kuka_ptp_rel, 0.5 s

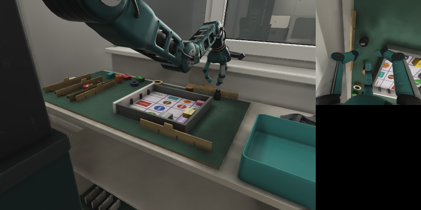R joints 3 57 53 -11 -65 -161, 733 -55 115, 11 2 -99, -93 35 -10, 33, tips 0 -25 152, 22 13 152, -21 12 152. Torso joints 567. Base. Camera -161 -275 407, 77 46 -43, 52 -86 1

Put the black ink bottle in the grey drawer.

PTP_REL {A1 0.56, A2 7.30, A3 -15.73, A4 -0.72, A5 8.21, A6 1.43}
GRIP(27.9)
SET_thumb({thumb_x 0.0, thumb_y 1.0, thumb_z 0.4})
SET_index({index_x -1.6, index_y -0.1, index_z 0.0})
SET_middle({middle_x 0.1, middle_y -0.4, middle_z 0.0})
